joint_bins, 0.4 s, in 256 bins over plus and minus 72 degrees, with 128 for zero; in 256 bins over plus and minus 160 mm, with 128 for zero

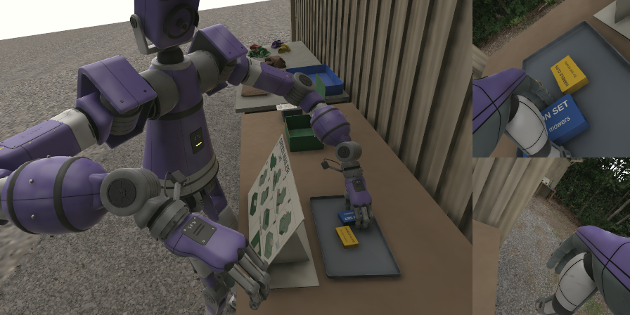R joints 56 89 -50 125 54 -41 43, 451 -325 1134, 30 4 -95, 94 14 31, 46, tips 15 17 124, 21 78 126, 4 78 125, -13 78 121. L joints 58 49 -84 73 100 -24 -43, 465 237 798, 1 0 -100, -68 74 -1, 69, tips 15 -5 125, 21 -89 125, 4 -89 125, -12 -90 122. Torso joints 531. Base. Camera 642 -516 1532, -56 64 -53, 80 59 -13

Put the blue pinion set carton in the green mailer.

128 128 128 128 128 128 128 122 128 128 128 128 128 128 128 128 128 128 128 128 128 128 128 128 128 128 128 92 128 118 128 128 135 128 128 136 128 128 136 128 128 128 128 128
